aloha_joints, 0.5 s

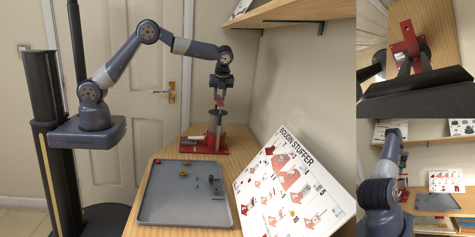R joints -3 50 49 20 79 90, 648 112 267, 0 34 -94, 100 0 0, 28. Torso joints 555. Base. Camera 507 -1006 546, -5 94 -33, 100 6 2
[-0.061, 0.881, 0.863, 0.354, 1.385, 1.567, 0.25, 0.555, 0.000, 0.000, 0.000]

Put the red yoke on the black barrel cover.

[-0.062, 0.890, 0.870, 0.354, 1.372, 1.562, 0.00, 0.555, 0.000, 0.000, 0.000]
